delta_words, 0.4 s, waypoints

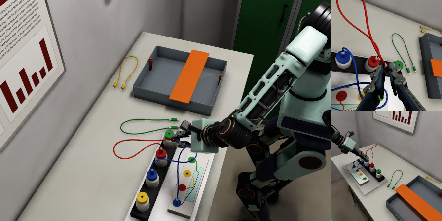R 42 912 690, -49 73 47, 5 -52 85, 11. Base. Camera 1105, 0 74 67, 100 0 0

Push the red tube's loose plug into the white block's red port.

R right 27 down 28 near 62 tipnear 18 cw 17 tipleft 17 close 11 B500500500
